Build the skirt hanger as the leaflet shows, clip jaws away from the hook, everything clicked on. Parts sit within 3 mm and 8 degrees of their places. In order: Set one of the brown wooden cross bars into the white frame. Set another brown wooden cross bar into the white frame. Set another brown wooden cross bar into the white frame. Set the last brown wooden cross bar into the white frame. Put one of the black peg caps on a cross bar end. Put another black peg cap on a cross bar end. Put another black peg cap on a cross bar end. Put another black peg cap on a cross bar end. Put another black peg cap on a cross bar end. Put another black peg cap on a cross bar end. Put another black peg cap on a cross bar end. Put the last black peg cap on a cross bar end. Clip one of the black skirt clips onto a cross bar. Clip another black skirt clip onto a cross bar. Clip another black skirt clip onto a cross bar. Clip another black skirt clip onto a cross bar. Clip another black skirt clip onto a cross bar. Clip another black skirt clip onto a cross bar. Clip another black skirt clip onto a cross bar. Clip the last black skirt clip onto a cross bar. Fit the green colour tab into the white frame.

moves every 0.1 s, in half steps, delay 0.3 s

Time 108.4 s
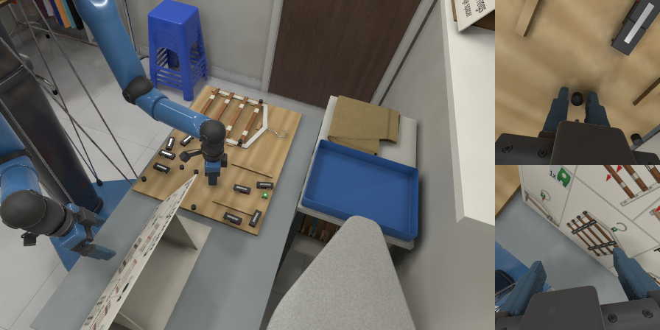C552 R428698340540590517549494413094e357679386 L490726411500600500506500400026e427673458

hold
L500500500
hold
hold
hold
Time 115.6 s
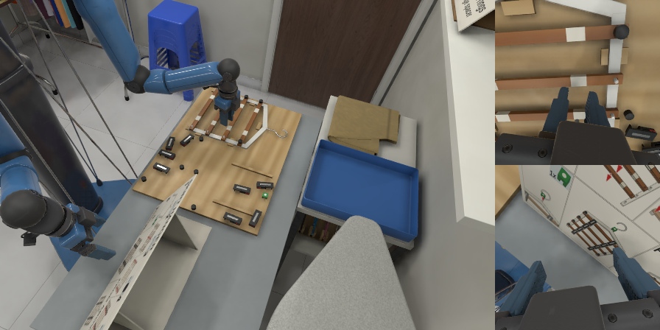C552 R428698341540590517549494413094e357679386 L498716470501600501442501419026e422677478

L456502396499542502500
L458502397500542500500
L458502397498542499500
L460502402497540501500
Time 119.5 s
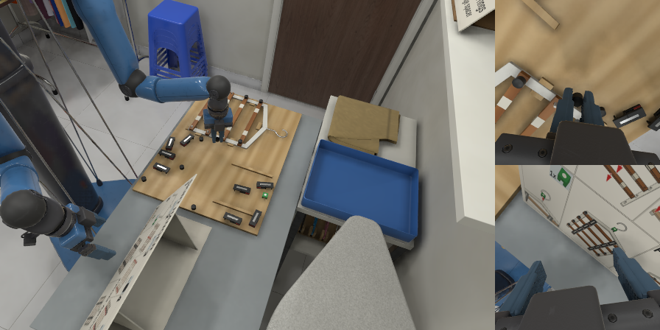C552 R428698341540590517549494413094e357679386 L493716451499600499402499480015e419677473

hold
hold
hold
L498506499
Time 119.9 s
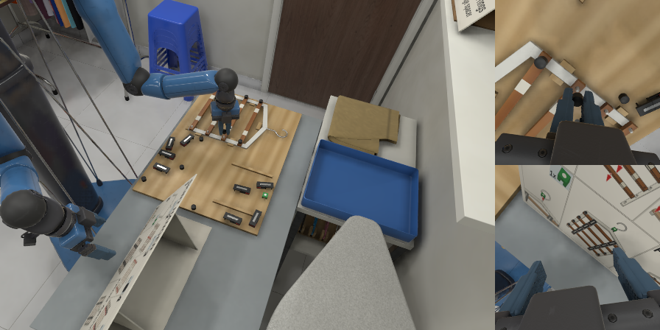C552 R428698341540590517549494413094e357679386 L498716459500600500402500480015e422677474

L498512499
L498514499
L500512500
L500514500
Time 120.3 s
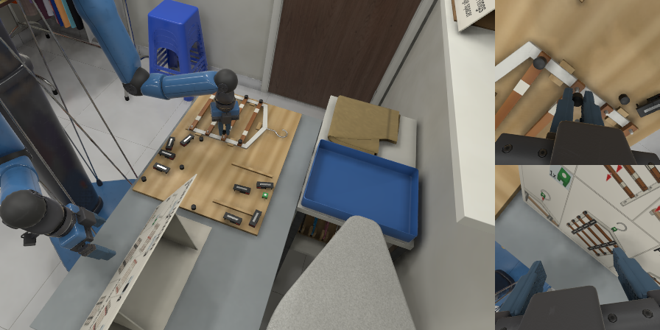C552 R427698340540590517550494413094e357679386 L497717458500600500402500480015e422677474

L500516500
L500516500
L500516500
L500514500
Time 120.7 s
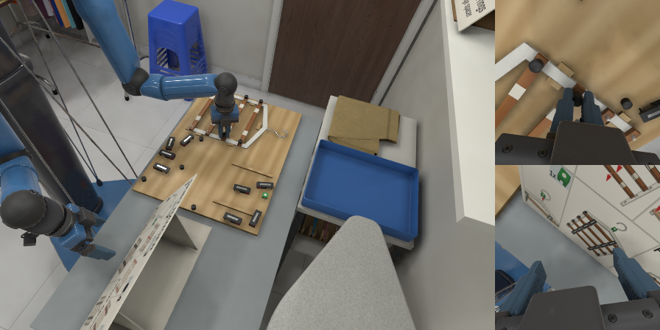C552 R427698340540590517549494413094e357679386 L497720458500600500402500480015e421677475

L498514499
hold
hold
hold
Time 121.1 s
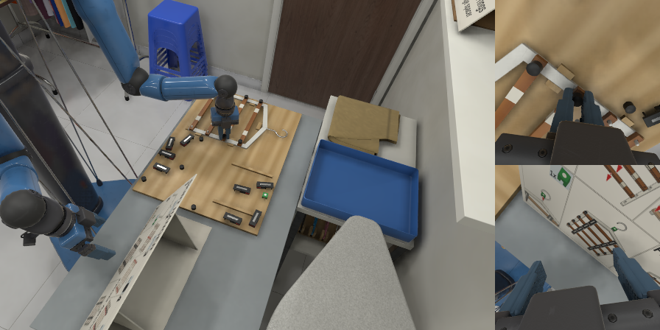C552 R427698341540590517550494413094e357679386 L497722458500600500402500480015e421677475

L497508501
L497502501500500500511
L498500499
hold
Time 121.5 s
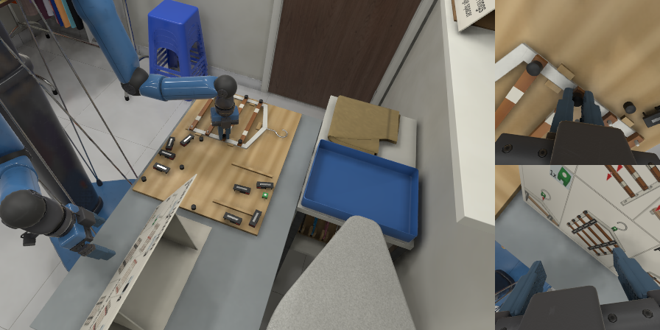C552 R427698341540590517549494413094e357679386 L497722458500600500402500480015e420677475

hold
hold
hold
hold
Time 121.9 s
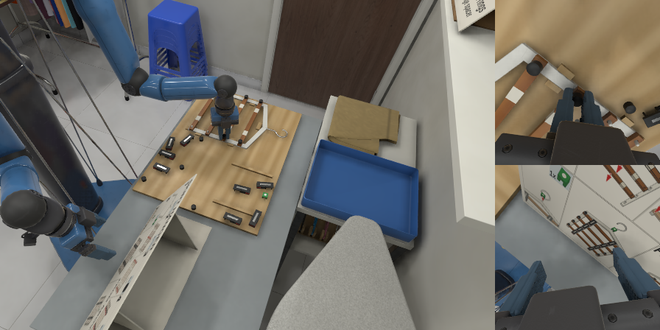C552 R428698341540590517549494413094e357679386 L497722458501600500402500480015e420677475

hold
hold
hold
L500486500
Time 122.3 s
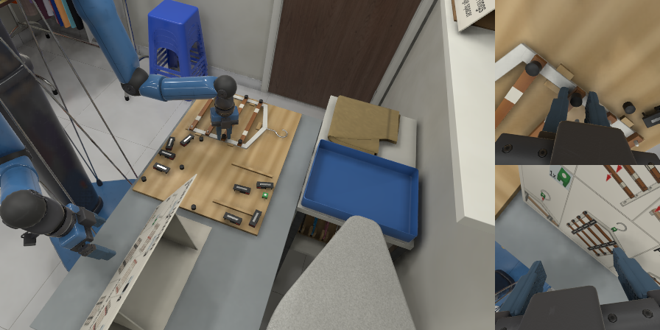C552 R427698340540590517549494413094e357679386 L497722458500600500402500480026e420677475

L499472497
L494468481499506502500
L489472460497514503500
L483484432495524502500
L476496410494532504500
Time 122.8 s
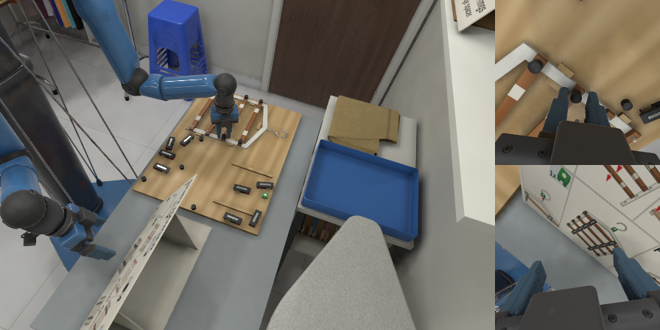C552 R428698341540590517549494413094e357679386 L497719458500600500402500480026e420677475

L472502398493536506500
L472502393492536505500
L474502394490536503500
L472504393490536503500
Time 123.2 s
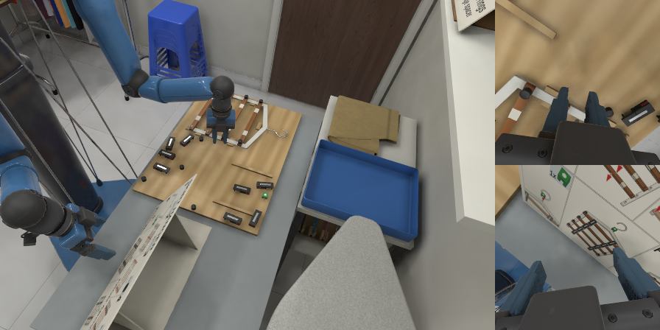C552 R427698341540590517549494413094e357679386 L494715444498600497400498497026e422677471

L472502393490536503500
L472502393489536502500
L474502394489536502500
L473502396489536502500
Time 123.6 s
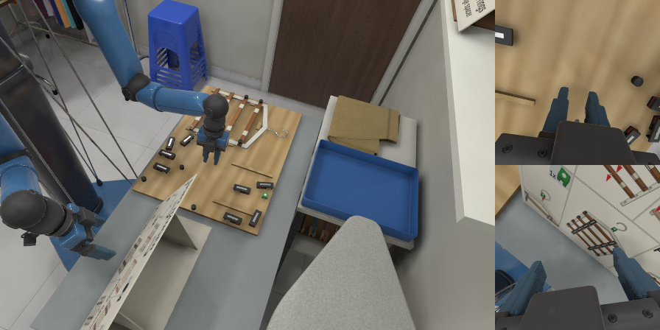C552 R428698340540590517549494413094e357679386 L487716421493600493403495525026e424675465

L474500403489534500500
L477500414489530500500
L485500439492520499500
L491500462496512500500
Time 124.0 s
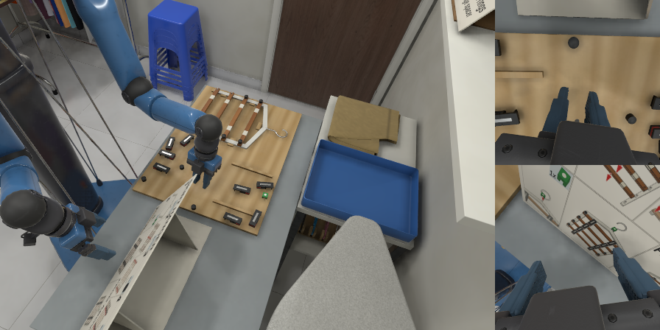C552 R428698340540590517549494413094e357679386 L481717397489599488414497551026e427672455

L496500483
L500500496498502499500
hold
hold
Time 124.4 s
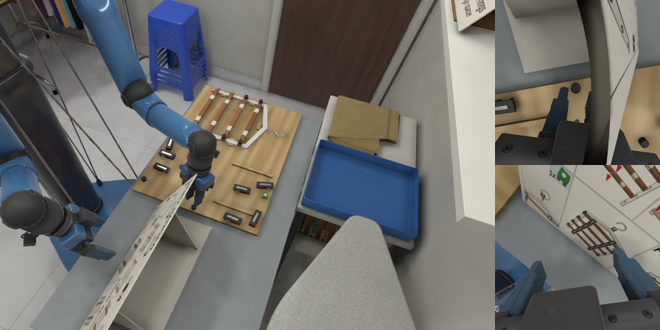C552 R427698340540590517549494413094e357679386 L477717383486598485424499565026e429669448

L502516501
L501532503
L499538502
L499534502
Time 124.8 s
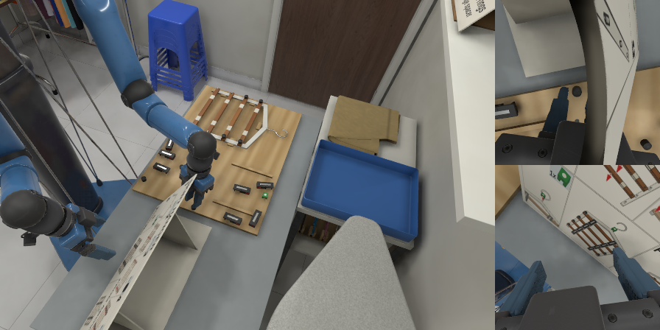C552 R428698341540590517549494413094e357679386 L477717382486598484424500565026e429669448

L500520500
hold
L500500500
L500500500500500500474
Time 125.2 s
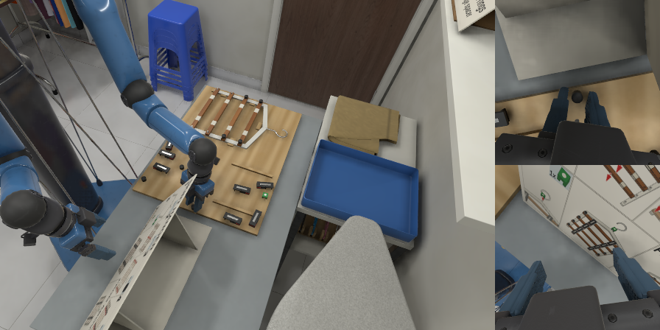C552 R428698340540590517549494413094e357679386 L477725383486598484424500565026e429669449

hold
hold
hold
hold
hold
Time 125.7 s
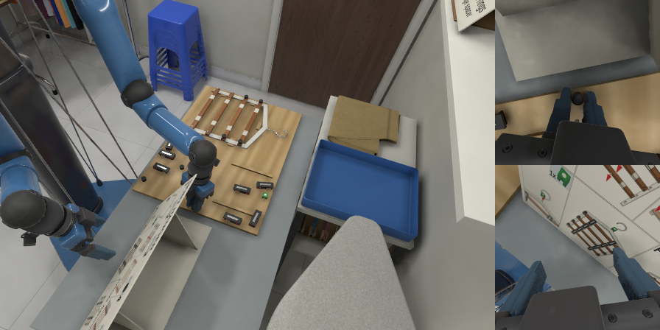C552 R428698340540590517549494413094e357679386 L477725383486598484424500565015e429669449

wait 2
L499484502
L500468504
L503456516
L506454536
L512470571500498500500
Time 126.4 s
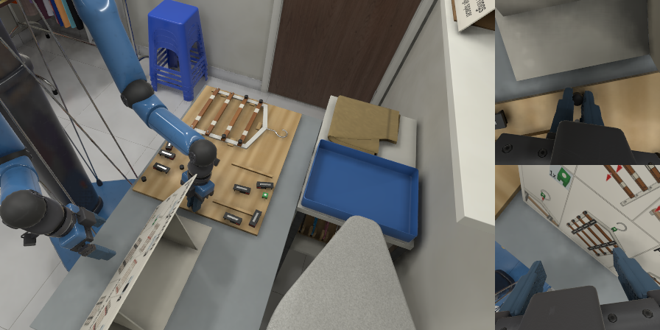C552 R428698340540590517549494413094e357679386 L477724383486598484424500565015e429669449

L517488598
L519498614
L521500621
L522502624502498501500
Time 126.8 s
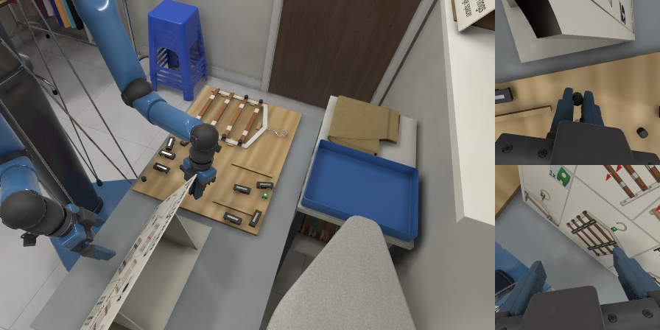C552 R427698340540590517550494413094e357679386 L479716391487598484424501565015e428671453

L522502624
L522500624501498498500
L522500624500498496500
L524502624500498494500
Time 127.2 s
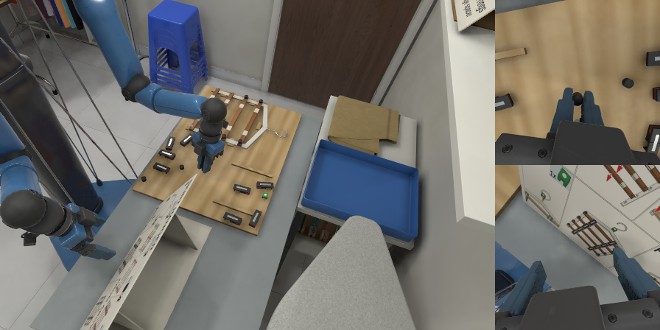C552 R428698341540590517550494413094e357679386 L483715417487598483423501564015e423675465

L525502622501498492500
L525500622501498492500
L524502624503498493500
L526500625505498493500
